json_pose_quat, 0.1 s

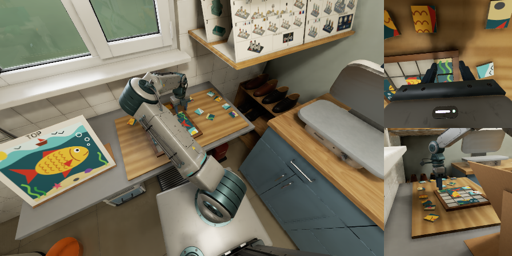R 621 -33 894, 0 0 -100, 18 -98 0, 55. Camera -7 125 1538, 57 -21 -79, -35 -94 0
{"arm": {"position": [0.621, -0.033, 0.894], "rotation": [0.002, 0.996, 0.092, -0.001], "gripper": 0.055}}

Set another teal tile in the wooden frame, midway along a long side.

{"arm": {"position": [0.655, -0.061, 0.899], "rotation": [0.001, 0.996, 0.089, -0.001]}}
